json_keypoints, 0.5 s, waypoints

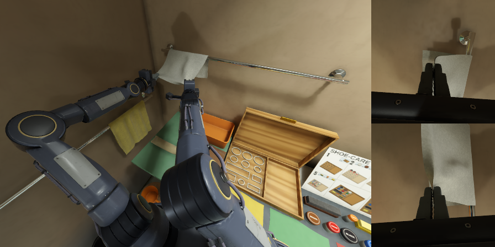R 628 162 424, 96 27 -10, 10 1 100, 3. L 682 362 424, 99 -13 -10, 9 -1 100, 2. Base. Head 15 45. Camera 51 24 736, 68 18 -71, 26 -97 0
{"right": {"points": [513.2, 130.0, 435.5, 627.1, 162.2, 412.7, 629.3, 162.5, 435.2]}, "left": {"points": [563.1, 377.9, 435.6, 682.5, 362.0, 435.0, 680.5, 362.3, 413.2]}, "base": [0.0, 0.0, 0.000], "head": [0.260, 0.787]}

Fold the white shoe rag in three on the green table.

{"right": {"points": [447.1, 154.3, 499.0, 546.5, 176.8, 434.4, 556.7, 178.9, 455.1]}, "left": {"points": [500.5, 394.7, 500.9, 610.9, 377.8, 455.6, 600.5, 379.5, 435.4]}, "base": [-0.2, 0.0, 0.000], "head": [0.263, 0.786]}
